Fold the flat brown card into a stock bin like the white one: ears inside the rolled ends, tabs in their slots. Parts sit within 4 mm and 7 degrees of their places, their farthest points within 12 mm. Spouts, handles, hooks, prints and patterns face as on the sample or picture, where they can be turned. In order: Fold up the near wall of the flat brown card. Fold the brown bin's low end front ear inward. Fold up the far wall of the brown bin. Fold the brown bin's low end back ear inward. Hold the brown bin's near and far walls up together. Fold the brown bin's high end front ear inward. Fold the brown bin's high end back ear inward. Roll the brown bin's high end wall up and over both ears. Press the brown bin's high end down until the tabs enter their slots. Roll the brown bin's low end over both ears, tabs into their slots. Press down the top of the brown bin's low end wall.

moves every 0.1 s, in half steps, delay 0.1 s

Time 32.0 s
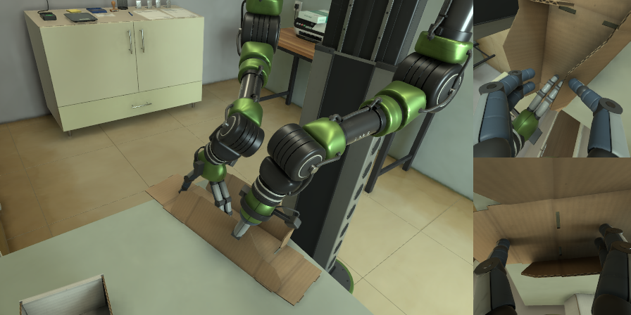C534 R486644408489598486574499433126t500422644i512578644m488575645e515554482 L512628384492584553448542426052t500535645i512466647m488466647e596554413

Rt500500501 L499490477501496497500
R504528507508500504500 L492472446503490497500
R504528507511500502500m500501500 L489472413503484495500
R504530507516502499500 L494486396504482494500t500499500
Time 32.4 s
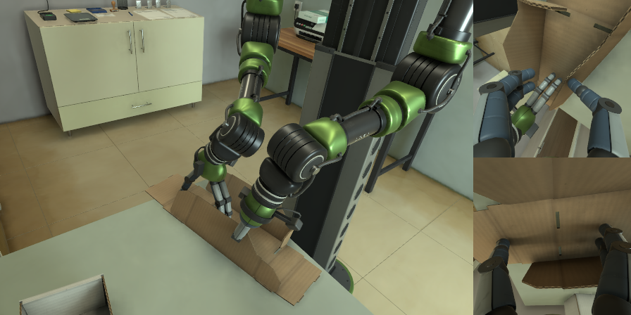C534 R486644408489599487574499433126t500422644i512578644m488576645e515554481 L511625377491584554452543424051t500533645i512466647m488466647e593554410

R504530507520502495500t500500499 L504510393503482495500
R504532507521502495500 L513530396503480497500t500501500
R504532507521500495500 L524542416501482497500
R504532507520500497500 L532546438501484497500t500502500
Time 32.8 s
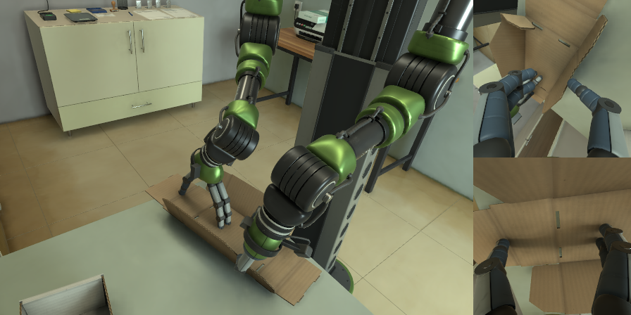C534 R485644407496600494574499433126t500422643i512578644m488577645e514554476 L513628360486583554462546420051t500534645i512466647m488466647e587552402

R505532509519500500500t500503502i500497502m500498501 L537548460501488497500
R505532509515502501500t500507503i500494503m500495502 L539548472501488497500
Rt500509504i500492503m500493503 L545536495499494498500
R506532511510500505500t500507503i500493503m500494503 L551516521497500499500
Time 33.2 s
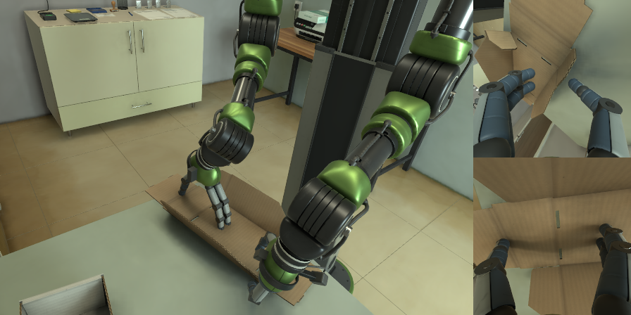C534 R485644407499600499574500433126t500423644i512578644m488578645e513553473 L519636354484582554468548418052t500535645i512466647m488466647e587552399

Rt500506502i500494502m500495502 L550500540496508501500
Rt500505502i500495502 L541490545496512501500
L524486547497514503500
Rt500503502i500496502m500496502 L510486547497514503500
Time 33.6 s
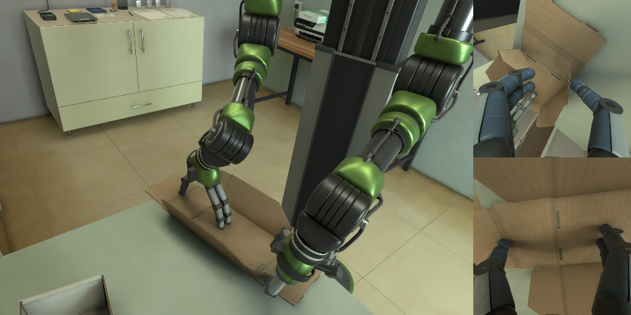C534 R485644407499600499574500433126t500423644i512578644m488578644e513553473 L526635361486584553463545419054t500536646i512466647m488466647e594554408

Rm500497502 L493486547497514503500
Ri500497502 L477488546497514503500t500498500
Rt500506503i500494503m500494503 L462492538497516503500
L450500527497516503500
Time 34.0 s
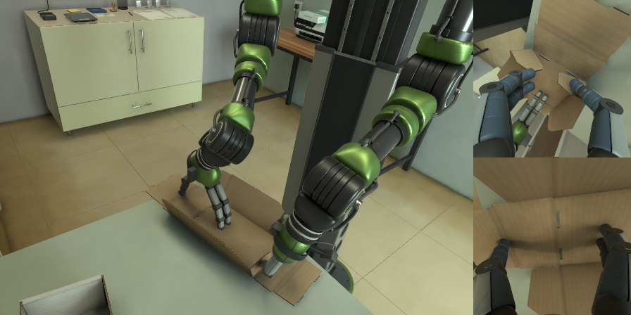C534 R485644407499600499574500433126t500422644i512578644m488578645e513553473 L524633369489585552455543421053t500536646i512466646m488466647e597554412

Rt500504502i500495502m500496502 L448508514497514505500t500498500
Rt500503501i500496502m500497501 L450514502497512503500t500501500i500498500m500499500
Rt500502500i500497501 L465502501490510501500t500511500i500490500m500490500
Rm500498501 L484484508482508496500t500522499i500481500m500482500
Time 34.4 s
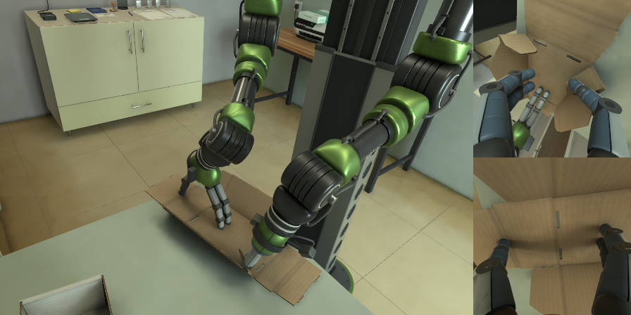C534 R485644407499600499574500433126t500422644i512578644m488578644e513553473 L516634371492586551449540424056t500537646i512464647m488464647e592554409

Rt500502501 L499472509475506494500t500532498i500475500m500475500
Rt500506503i500494503m500494503 L507474508475506494500t500537496i500473500m500473500
Rt500510504i500491504m500491504 L508486499480508498500t500538491i500477498m500476498
Rt500513505i500488505m500489505 L508500491485510501500t500538483i500473492m500473492
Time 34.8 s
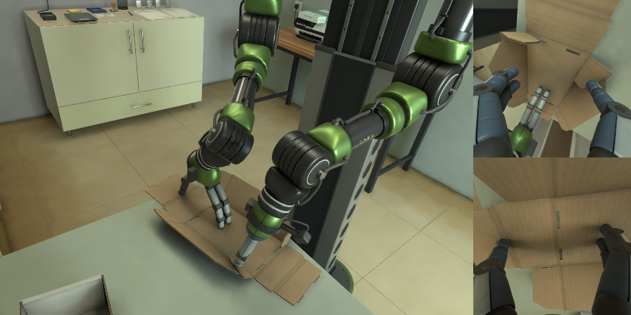C534 R485644407499600499574500433126t500423644i512578644m488578644e513553473 L516630372496592538446530421126t500577643i512433647m488433647e596554413

Rt500513505 L506512485491512503500t500531478i500472486m500472486
Rt500510504i500490504m500491504 L505520484491512505500t500521482i500471483m500472483
Rt500506503i500493504m500493503 L510534492495510504500t500506494
Rt500504502i500495503m500495502 L516552503497508503500t500501499
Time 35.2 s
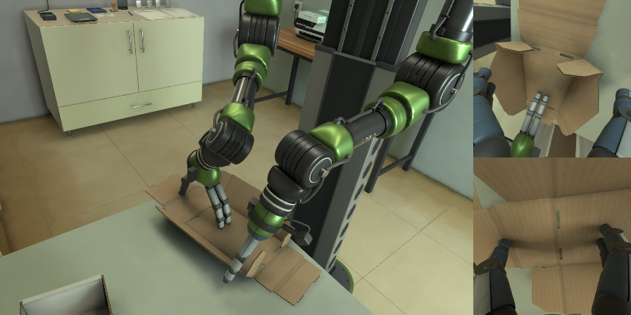C534 R485644407499600499574500433126t500423644i512578644m488578644e513553473 L518633370497594533441525423126t500603627i512401631m488402631e597554413

Rt500503501i500496502m500496501 L529548518497510503500
Rt500502501m500497501 L542532530495512504500i500499499
Ri500497501 L544514536488508508500
Rt500505502i500495502m500495502 L535506535484502514500t500501499
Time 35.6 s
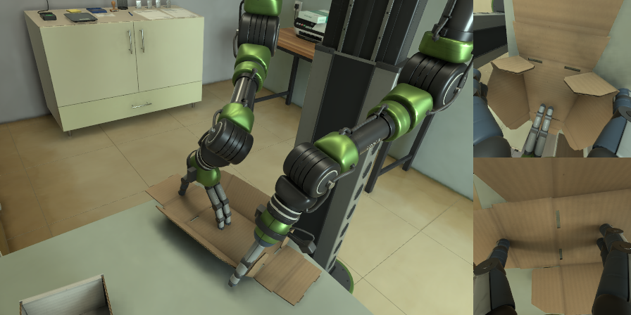C534 R485644407499600499574500433126t500422644i512578644m488578644e513553473 L523639373496595530436521426126t500603627i512399629m488400630e603554417

R508530510t500508503i500492503m500492503 L523514530479496518500
R505526509t500511504i500490504m500491504 L511524521475492521500
R505524509508500504500t500513505i500489505m500489505 L497522505480494517500
R505522509t500511504i500490504m500490504 L485514488
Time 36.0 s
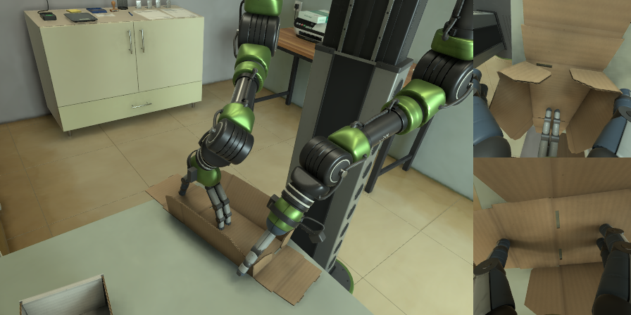C534 R485644407499600499574500433126t500423644i512578644m488578644e513553473 L525641377484597516436502423126t500603627i512399629m488400630e613554423

R505520509t500507503i500493503m500493503 L483506482
Rt500504502i500495502m500495502 L487502487
Rt500503502i500496502m500497502 Lm500498498
R505522509506500504500t500502501i500497501m500497501 Lm500498498
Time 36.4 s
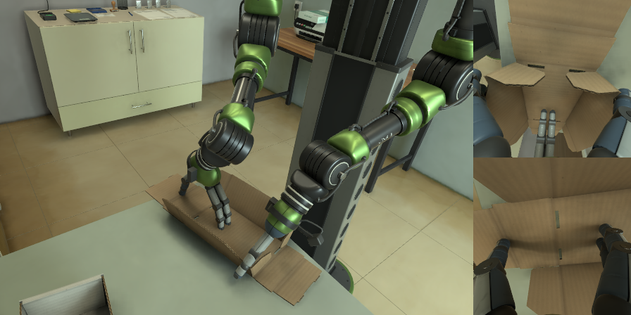C534 R485644407499600500574500433126t500422644i512578644m488578644e513554473 L523642375483597515436501423126t500602627i512399629m488399629e611554422

Rt500505502i500495502m500496502
Rm500495502 Lm500497498
Lt500501500m500499500
Lt500495504i500504503m500505504
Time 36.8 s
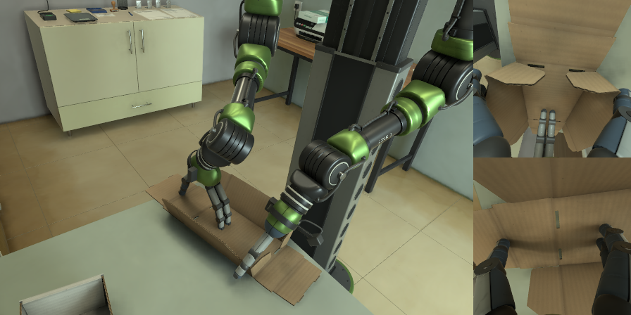C534 R485644407499600499574500433126t500422644i512578644m488577644e514554473 L523642375483597515437501423126t500603627i512399629m488396627e611554422

Lt500485511i500513510m500516512
Lt500476516i500522515m500525517
Lt500478515i500523514m500525516
Lt500481512m500525515
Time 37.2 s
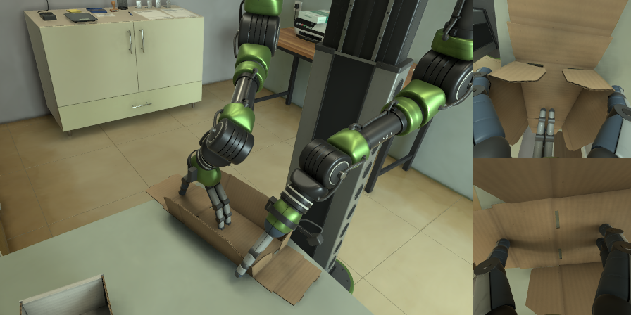C534 R486644407499600499574500433126t500422644i512578644m488577644e513553473 L523640374482597515436501423126t500589638i512412640m488406635e611554422

Lt500485508i500514507m500521511
Lt500486507i500513506m500520510
Lt500487506i500513506m500521510
Rt500506503i500495503 Lt500488505i500514506m500522510
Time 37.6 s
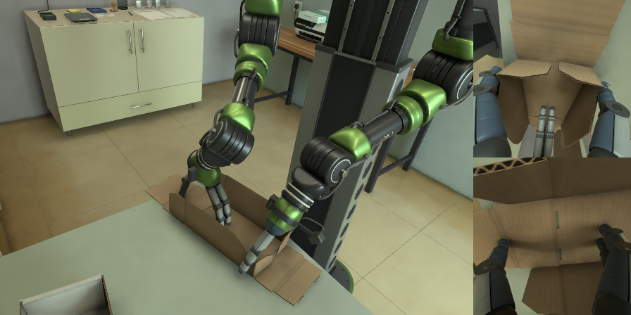C534 R486644407499600499574500433126t500422644i512577644m488577644e513553473 L523639374483597516436502423126t500579643i512420644m488416641e611554422

Rt500510504i500492504m500492503 Lt500488505i500514506m500523510
Rt500511504i500491504m500491504 Lt500488505i500512505m500521509
Rt500509503i500492503m500492503
Rt500507503i500494503m500494503 L501512504m500514505
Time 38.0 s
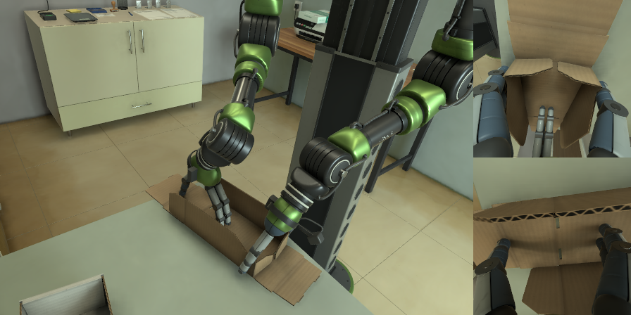C534 R485644407499600499574500433126t500423644i512578644m488577645e513553473 L523639374482597515437501423126t500578644i512429648m488426647e611554422

R504520507t500504502i500495502m500496502 L498496501499498498500t500488505i500505502
R504518507507500502500t500503502i500496502m500497502 L491476503500498500500t500487505
Rt500503501i500497501m500497501 L470456518503498503500t500486506i500503501m500513504
Rt500503501m500498501 L449440536505498509500m500512504
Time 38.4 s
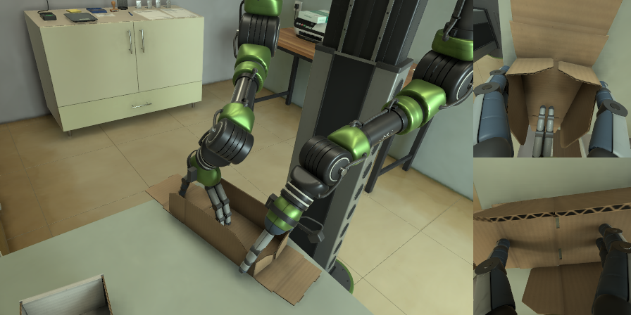C534 R485644407500600499574499433126t500423644i512577645m488577645e514554474 L522637374483597516437501422126t500577644i512430648m488428648e612554422

Rt500502501i500498501 L431438553508498510500t500486505i500502500m500511503
R504518507i500498501m500498501 L430450555t500487505i500501500m500510503
R504510507t500508503i500495502m500495502 L448468541504500505500t500490503i500499499m500508502
R504498507i500495502 Lt500495502i500500499m500503501
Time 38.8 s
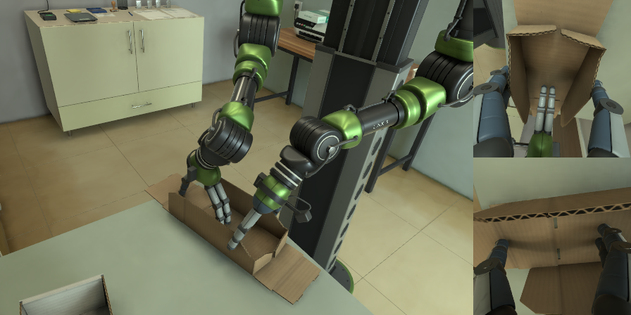C534 R486644407500600499574499432126t500421644i512575645m488575645e514554474 L513629382478596518438501422123t500571648i512431648m488431648e612554421

R504480507506500504500t500505502i500498501m500498501 Lt500496501i500503501m500502501
R503466508503498501500t500497499i500505499m500505499 Li500505502
R497452510493498492500t500492497i500508497m500508497 Lt500496501m500506502
R489446512483496480500t500501500i500499500m500499500 Lt500495501i500506502m500507502
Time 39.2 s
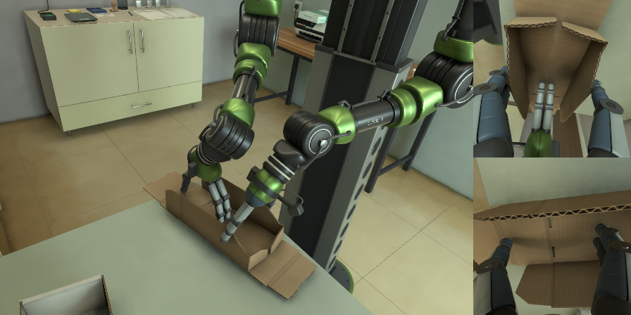C534 R486639408501600499574498433126t500423644i512576645m488576645e514554477 L511628383477596519437501422123t500570647i512431648m488430648e611554420

R486444515473496471500t500503501 L501498504t500494502
R486446520470496468500t500505502i500495502m500494502 Lt500493502i500506501
R488454527468498467500t500507501i500493501m500493501 L501500502t500491503i500507502m500507502
R495464535467498465500t500512500i500488500m500488500 Lt500490503i500507502m500508502
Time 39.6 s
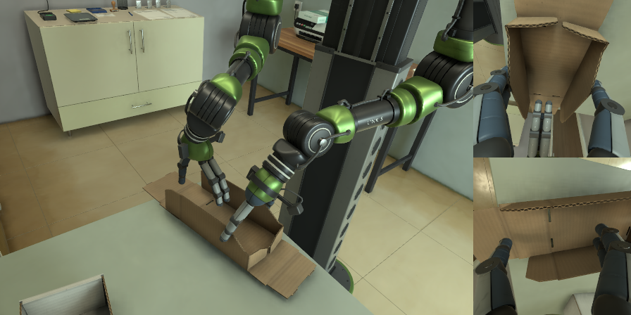C534 R484630411520597483573474436126t500428646i512571647m488571647e516555488 L511628383478596519437501422121t500570647i512432648m488431649e611554420

R503476546469498464500t500511500i500488500m500488500 Lt500489503i500508502m500509502
R509484556469498464500t500502500i500498500m500498500 Lt500489503i500509502m500510502
R514492565469500466500t500500499i500499500m500499500 Lt500488503i500511503m500511503
R517498568469500466500t500508500i500492500m500492500
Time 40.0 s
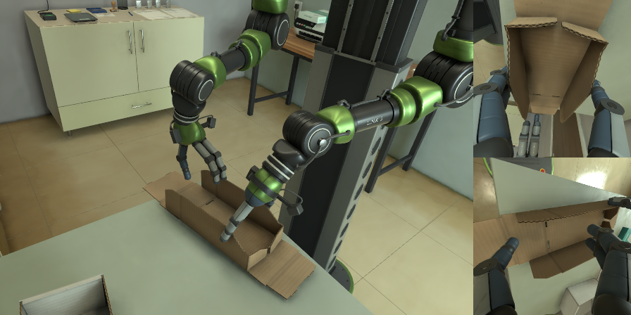C534 R485626419540586467565448444110t500436646i512563647m488563647e523554497 L511628383478596519437501422120t500569648i512432648m488431648e611554420

R519500563469500466500t500511500i500488500m500489500
R522502552472500467500t500512500i500488500m500489500
R524502528474500473500t500511500i500488500m500489500
R527502504477500476500t500511500i500488500m500489500
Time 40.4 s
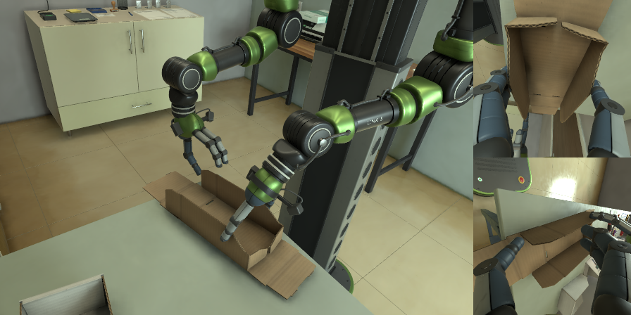C534 R488626428555570453553428455083t500449646i512549647m488550647e531552499 L511628383478596519437501422119t500568648i512432648m488431648e611554420

R529504486480500479500t500512500i500488500m500489500
R521504476485500482500t500512500i500488500m500488500
R496506470t500512500i500489500m500488500
R474508460496500493500t500504500i500497500m500497500
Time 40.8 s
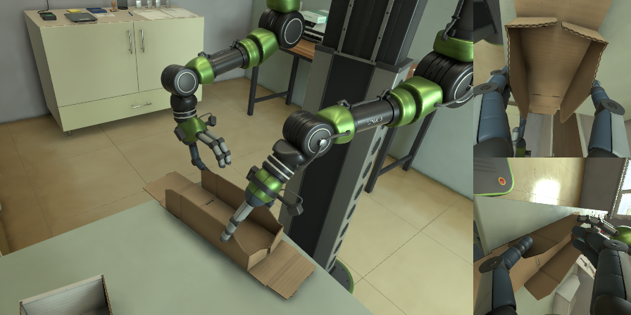C534 R492626424562558447544419462055t500463646i512535647m488536647e530553497 L511628383478596519437501422119t500568648i512432648m488431648e611554420

R466506448t500509498i500492499m500493499
R472502436t500515497i500488498m500488498
R491500429t500516496i500487497m500487497
R512498428t500498501i500502501m500501501
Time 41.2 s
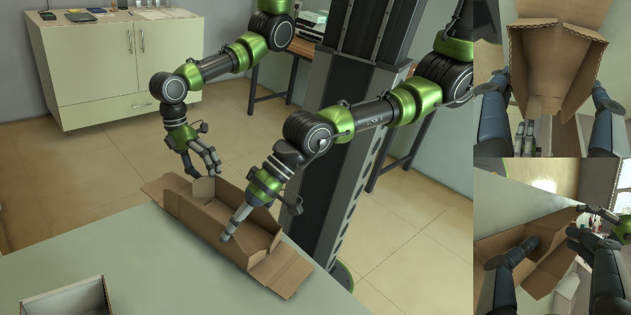C534 R487627414563557447543418462032t500475644i512524645m488525645e521554491 L511628383477596519438501421119t500570647i512434649m488433649e611554420

R534500440t500492502
R530496452499502503500t500493503 Lt500485504i500508501m500508501
R489500480499508503500t500497502m500503500
R443504500499514503500
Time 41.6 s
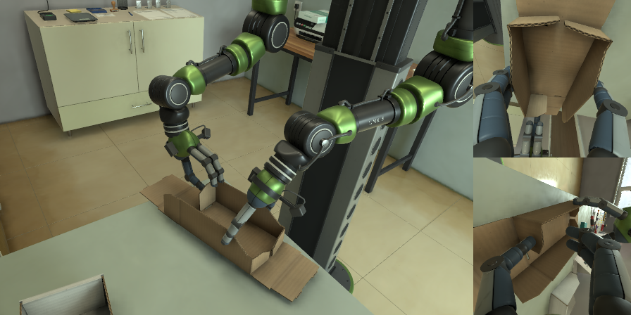C534 R489626408561560448544420460048t500464645i512530647m488530647e520554490 L512628382477596518439501421120t500573646i512436649m488436649e611554420

R405506507499516504500t500502502 Lm500506502
R389504504501514504500t500502501 Li500508502m500509502
R389502485t500502499 Lt500488503i500512503m500512503
R404500461501506502500t500502499 Lt500489503m500514503
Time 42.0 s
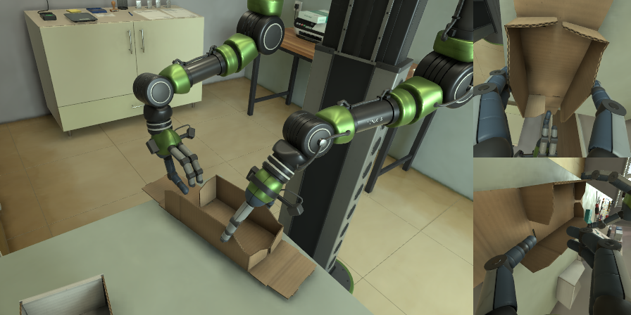C534 R472628407555561443542421456047t500466647i512530647m488531646e513554484 L511628383478596519438501422119t500569647i512433648m488432648e611554420

R438498447
R475498445
R510498450
R530498464
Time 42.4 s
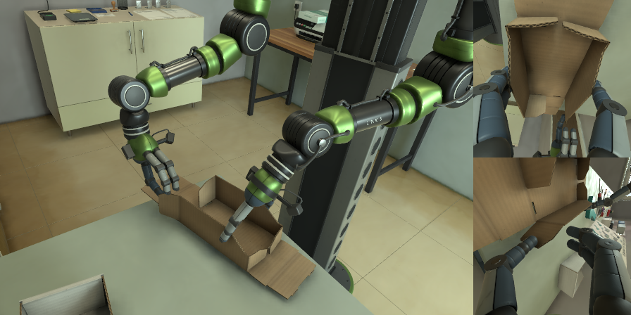C534 R464627398554561443542421455046t500467646i512530647m488531646e504553476 L511628383478596519438501422119t500570647i512434648m488433648e611554420

R542498499
R545498527
R554498541t500502499
R563500536
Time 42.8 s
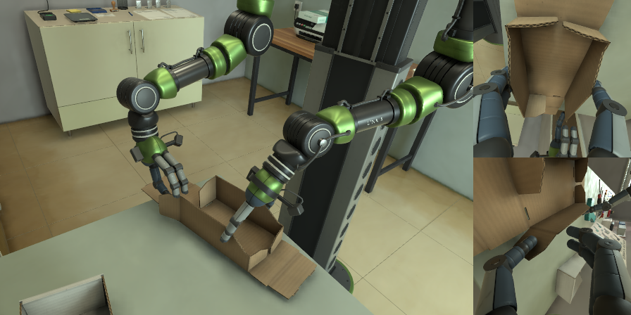C534 R472627400554562443542421455046t500468646i512530647m488531646e510554481 L511628383478596519438501422119t500570647i512434648m488433648e611554420

R572500518t500501500
R570500500
R562498483t500499500
R547498478
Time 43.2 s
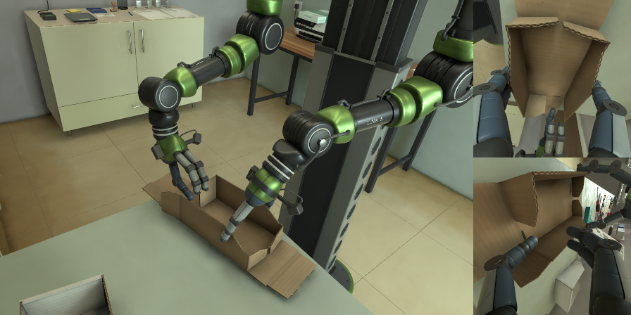C534 R483627401554562443542421455045t500468645i512530647m488531646e516555487 L511628383478596519437501422119t500570647i512434648m488433648e611554420

R528500484
hold
hold
R503498501
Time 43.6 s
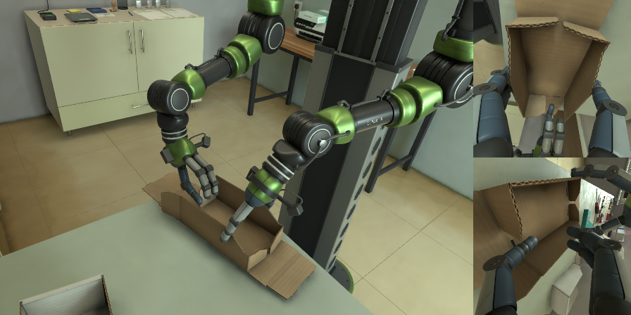C534 R487627399554562443542421455046t500468645i512530647m488531646e516555487 L511628383478596519437501422119t500570647i512434648m488433648e611554420

hold
hold
Lt500489503i500512503
hold
L503498503
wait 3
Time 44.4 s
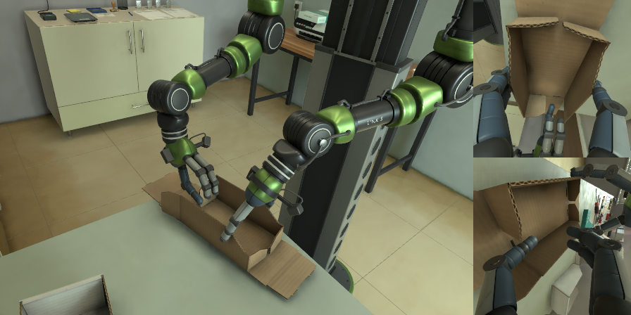C534 R487627399554561443542421455046t500468645i512530647m488531646e516555487 L511628383478596519437501422119t500570647i512434649m488433648e611554420

R471498520 L503500501
R439496540500502500500 L503504501501500502500
R414498557 L503506501
R404500558 L502506499503500503500
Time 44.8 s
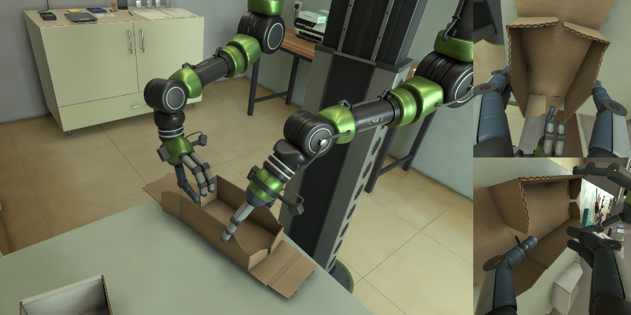C534 R481627403554561442542421455046t500468645i512530647m488531646e515555486 L511629383477595519437501422119t500570647i512434649m488433648e612554420

R400502536 L502504499
R403500506 L502504499
R423500471 L502504499501500502500
R449498450 L502502499t500490503m500513503
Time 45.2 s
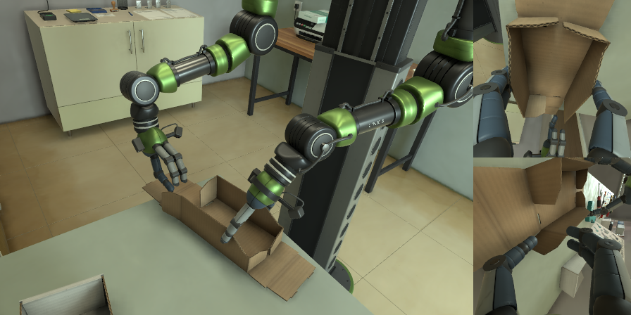C534 R464627407554561442541421455046t500468645i512530647m488531646e506554479 L511630383476595521437501422119t500570647i512434649m488433648e611554421

R495498441
R533498449
R552498485
R554498522
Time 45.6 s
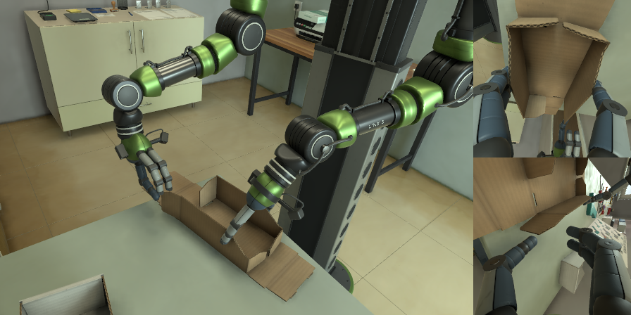C534 R463628398554561442542421455046t500468645i512530647m488531646e504553476 L511630383476595521437501422119t500570647i512434649m488433648e612554421

R557498542
R565500541
R572500524t500501501
R573500505
